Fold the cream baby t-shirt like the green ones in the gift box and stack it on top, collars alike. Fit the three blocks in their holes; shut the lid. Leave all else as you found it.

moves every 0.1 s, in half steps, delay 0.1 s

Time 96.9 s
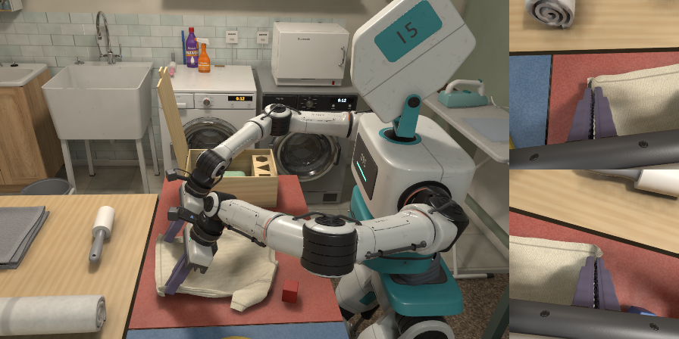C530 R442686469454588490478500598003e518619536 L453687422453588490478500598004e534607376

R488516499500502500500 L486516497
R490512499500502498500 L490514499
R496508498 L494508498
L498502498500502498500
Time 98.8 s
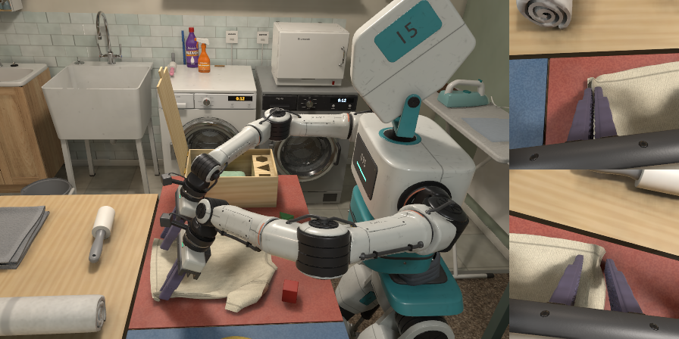C530 R440688469454588490479500598036e518622533 L450690421454588490479500598004e532609377

R509468509
R512470503500498500500
R516474499498496500500
R524476494498496498500
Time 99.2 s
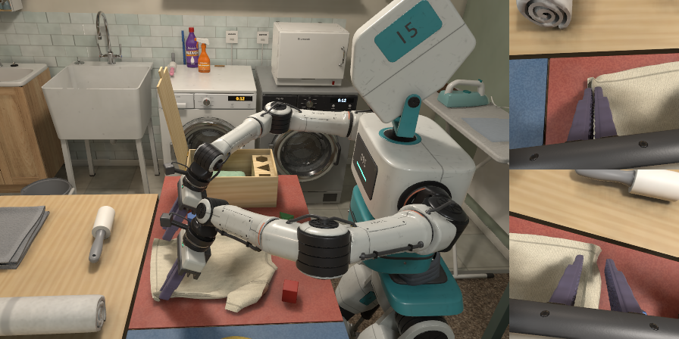C530 R442681470454588490478500598036e518618537 L450690421454588490479500598004e532609377

R531476489498496498500
R541476481498494498500
R548476474498494500500
R556476469498494500500
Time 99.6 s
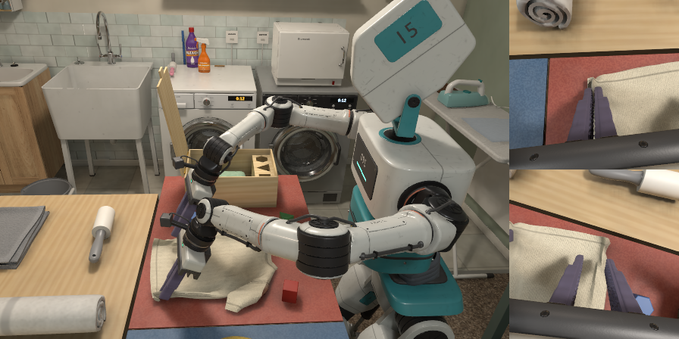C530 R449676467455588486474502597036e519614541 L450690421454588490479500598004e532609377

R561480465498492498500
R563482463498492498500
R565486461498494498500
R563490457498494498500
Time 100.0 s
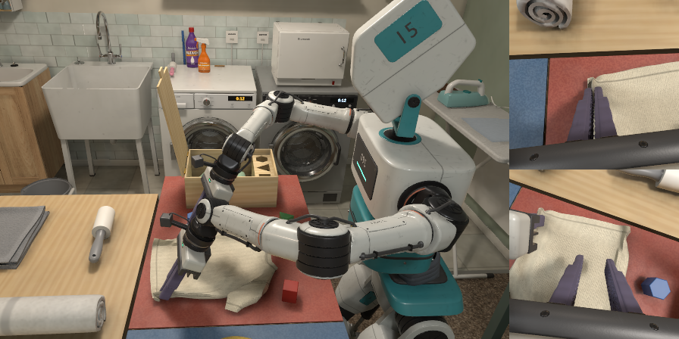C530 R463672460456588482469503595036e519611542 L450690421454588490479500598004e532609377

R559492457498492498500
R555498460498492498500
R553502462498494498500
R551504460498494498500
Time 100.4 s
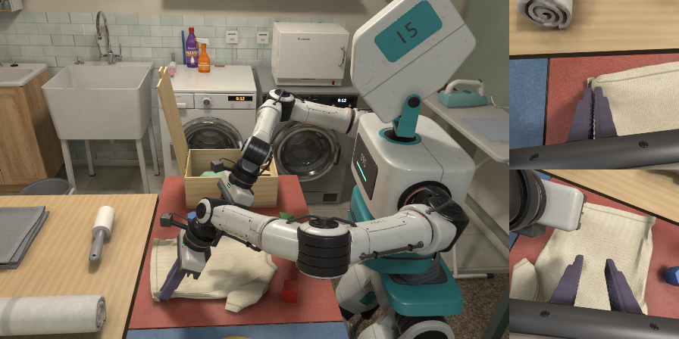C530 R476670451458588479464505593036e519609539 L450690421454588490479500598004e532609377

R549504458498492498500e502490476
R547508458498492498500e502492472
R545510458500494500500e502498470
R543512458498494500500e499508468
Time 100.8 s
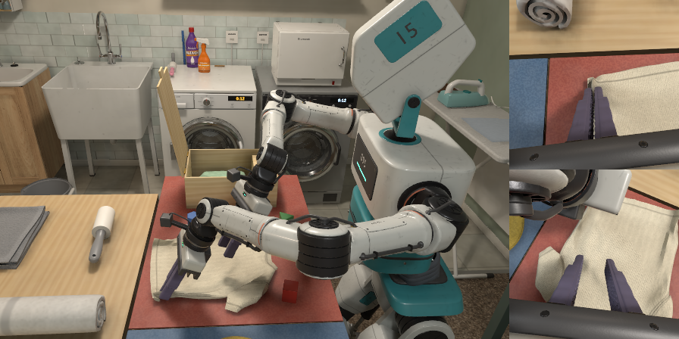C530 R487672442460588476459507591036e520607534 L450690421454588490479500598004e532609377

R541512459498494498500e501504468
R537514461498494498500e501506468
R535514461500494500500
R533516463500496500500
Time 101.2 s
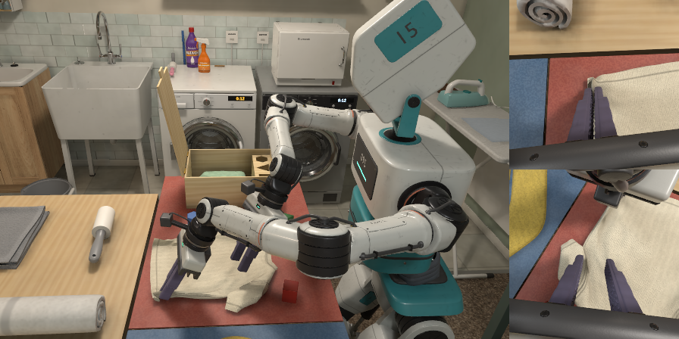C530 R495675433461588473456508589036e520608527 L450690421454588490479500598004e532609377

R529518466498496500500
R526516468498496500500
R524516470498496498500
R522514474500496498500
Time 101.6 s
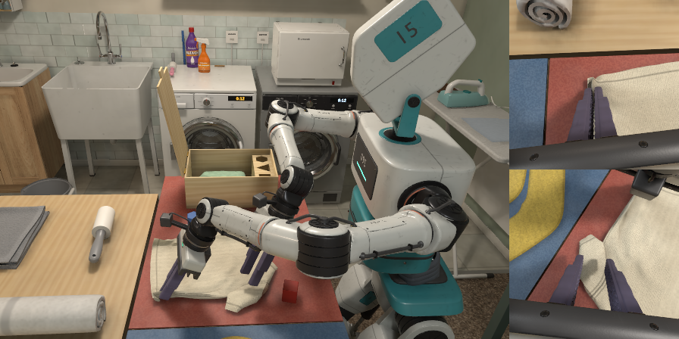C530 R502678425462588471453508588036e521610520 L450690421454588490479500598004e532609377

R518512478500496500500
R511508487
hold
hold
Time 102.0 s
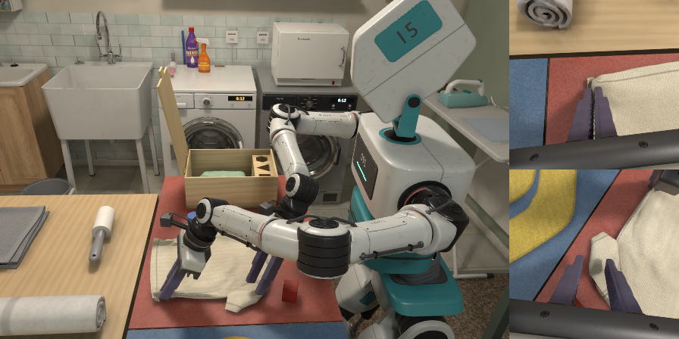C530 R505680422463588471451508587036e522611516 L450690421454588490479500598004e532609377

hold
R498504498
R496508498500498500500
R494510498
R494510498500498500500
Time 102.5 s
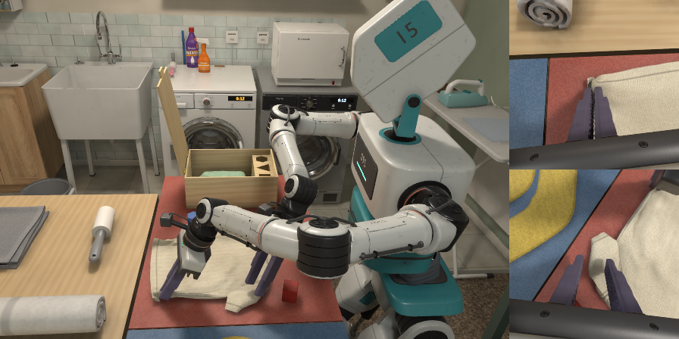C530 R504682421463588470450508586036e521612516 L450690421454588490479500598004e532609377

R496510498500496500500
R496510498
R494510498500498502500
R496510498502498502500
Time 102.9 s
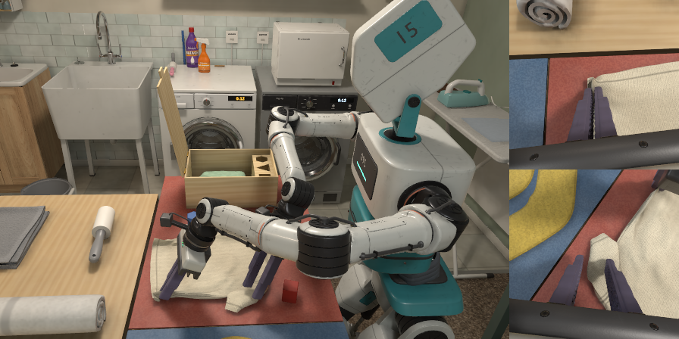C530 R503684421464588470449508585036e521613516 L450690421454588490479500598004e532609377

R498510498502496500500
R500512500
R500512500
R500510500
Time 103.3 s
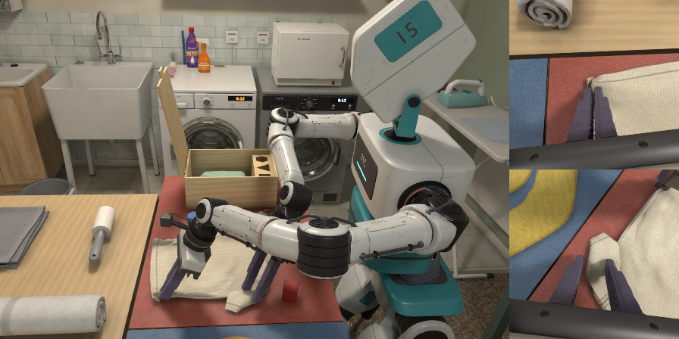C530 R503686421464588470447507584036e521615515 L450690421454588490479500598004e532609377

R500510500
R500512500
R500512500
R500512500
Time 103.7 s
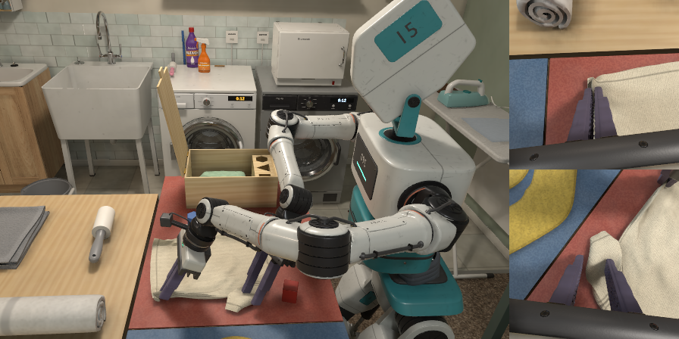C530 R503689421464588470447507584036e521616515 L450690421454588490479500598004e532609377

R500510500
R500510500
R500510500
hold
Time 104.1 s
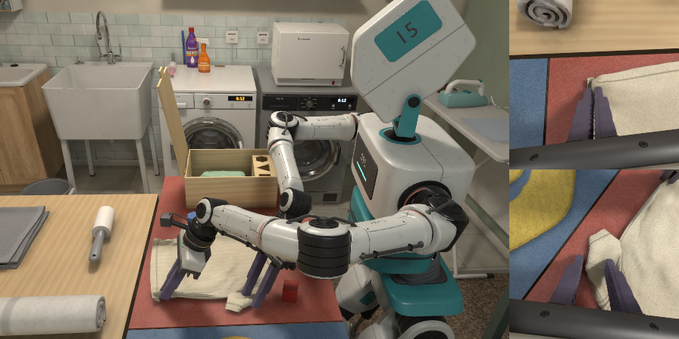C530 R503691421464588470447507585036e521617515 L450690421454588490479500598004e532609377

R500500500
hold
hold
hold
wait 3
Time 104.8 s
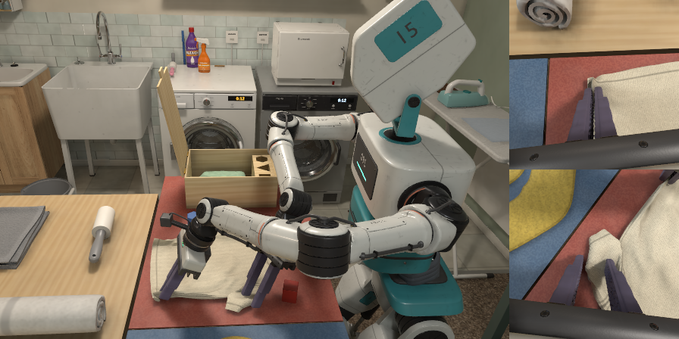C530 R503691421464588470447507585036e521617515 L450690421454588490479500598004e532609377

R500502500
hold
R500504498
hold
hold
hold
hold
R500502500500500500464
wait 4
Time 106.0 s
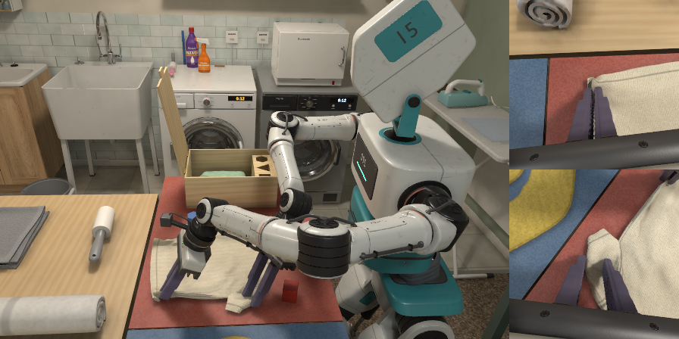C530 R503691421463588470447507585018e521617515 L450690421454588490479500598004e532609377

hold
R500502500
R498504498
hold
R500502500
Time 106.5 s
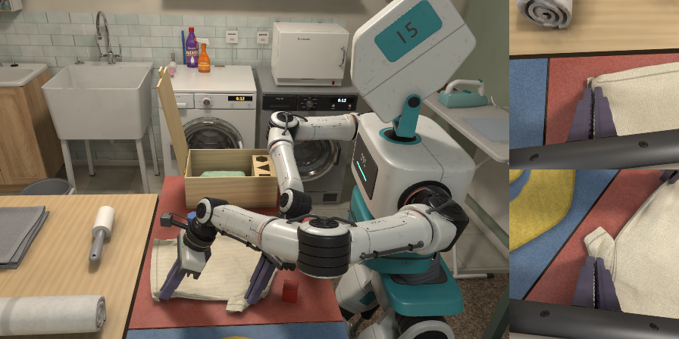C530 R502691421464588470447507585004e521617515 L450690421454588490479500598004e532609377

hold
R498504502
R496504502
R496504504
R496504506
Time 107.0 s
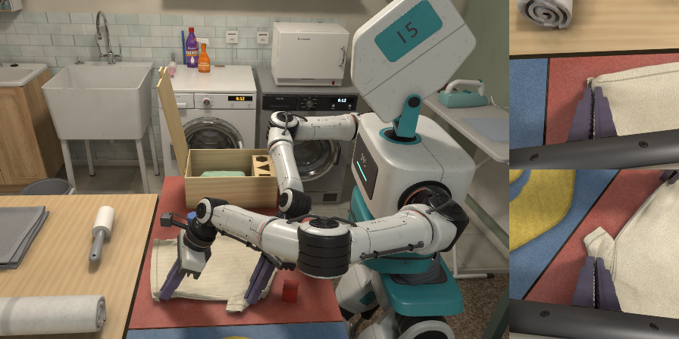C530 R502691421464588469447507584004e521617515 L450690421454588490479500598004e532609377

R494506506
R494506506
R494504506
R494506506
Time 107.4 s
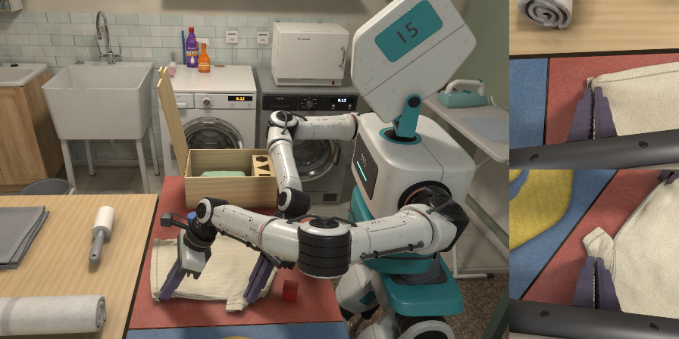C530 R502691422464588469447508584004e521617516 L450690421454588490479500598004e532609377

R494506506
R494506506
hold
hold
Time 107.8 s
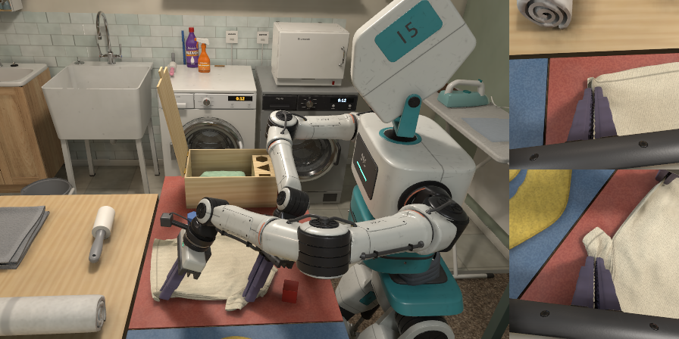C530 R501691422464588469447508584004e521617517 L450690421454588490479500598004e532609377

R498504504
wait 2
R498500502500502500500 L500498500
R498494504498504498500 L500496500498500500500
R498490504496504498500 L500494500496500498500
R498486502496506498500 L498492502496500498500
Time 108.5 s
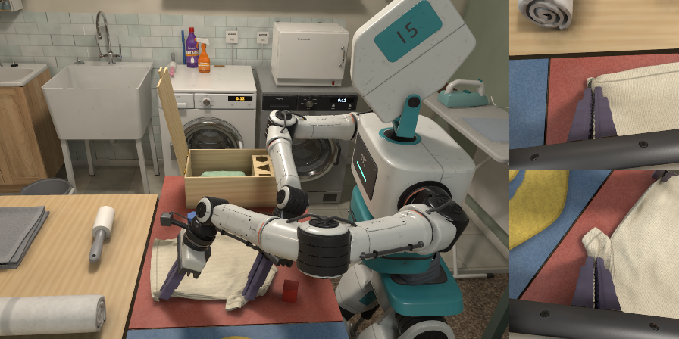C530 R501690423464588469449509585004e520617517 L450689421454588489479501598004e532609377

R498484502496506498500 L498490504496500500500
R498482504496506496500 L500492504496502500500
R499482508496508496500 L500492504494502498500
R499482508494508496500 L498492504494500498500
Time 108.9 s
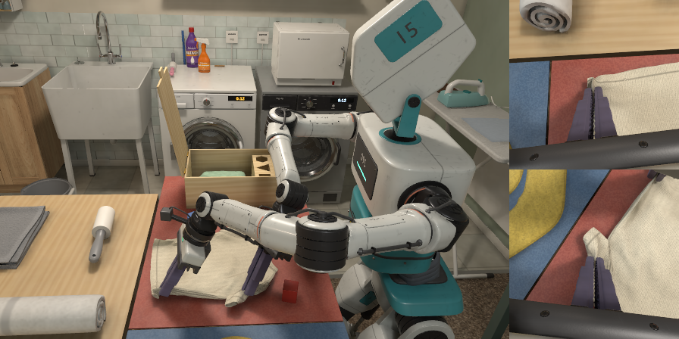C530 R501686424464588468453513587004e520616519 L450687422455588487480504598004e531608379

R499482510494508498500 L498492506494500498500
R497482514494510496500 L499492508
R497482518494510496500 L499490508494500500500
R496482520494510496500 L499490510494500498500
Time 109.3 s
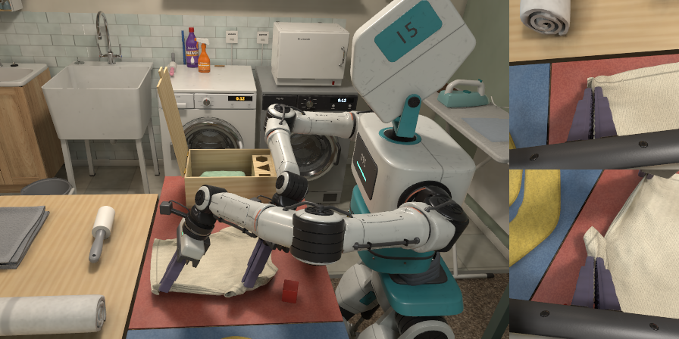C530 R500682427464587466459518590004e519614523 L449685423456588483480508598004e530607382

R496482522494510496500 L497492512494502498500
R496486524494510496500 L497492512494502498500
R496488526492510497500 L497494514492500499500
R494488529492512495500 L497494516492500499500
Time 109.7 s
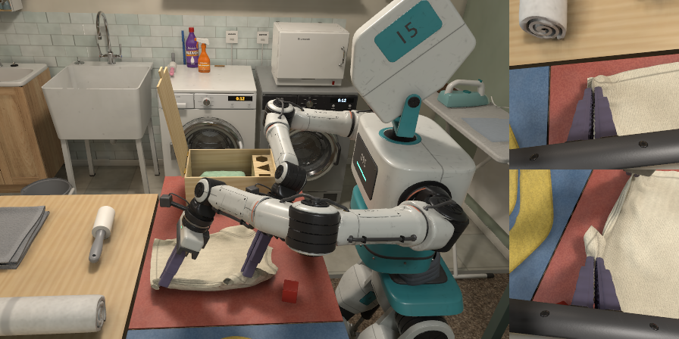C530 R499679432463586464467524591004e519613529 L449684426457588479481514597004e528606386

R492494531492512495500 L497496516492500499500
R494498531494510496500 L497498516494500498500
R494500531494510496500 L497500516494500498500
R494500531492512495500 L497500516492502499500
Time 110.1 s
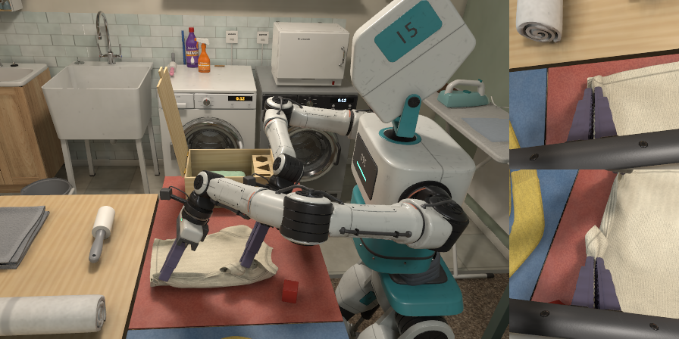C530 R498677438463585462475530592004e518614538 L448683430458587474481519596004e526605393

R494502529492512495500 L497502516492502501500
R494502529494510496500 L497502514492500501500
R494506527494510496500 L497504514494500498500
R494512527492512497500 L497506514494502498500
